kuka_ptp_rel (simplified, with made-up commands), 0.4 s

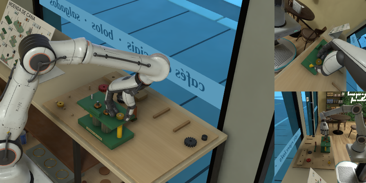R joints 23 17 94 -7 113 -166, 508 -84 154, -1 0 -100, -19 98 0, 36, tips 21 38 177, 34 95 178, 9 96 178, -14 57 94, -31 55 84. Torso joints 506. Base. Camera -379 -1063 1176, 58 58 -57, 73 -68 5

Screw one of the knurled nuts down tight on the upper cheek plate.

PTP_REL {A1 -0.04, A2 -0.13, A3 0.27, A4 0.12, A5 -0.20, A6 0.07}
GRIP(22.8)
SET_thumb({thumb_x 0.1, thumb_y 7.4, thumb_z 0.0})
SET_index({index_x 0.0, index_y -7.0, index_z 0.1})
SET_middle({middle_x 0.0, middle_y -8.7, middle_z 0.0})
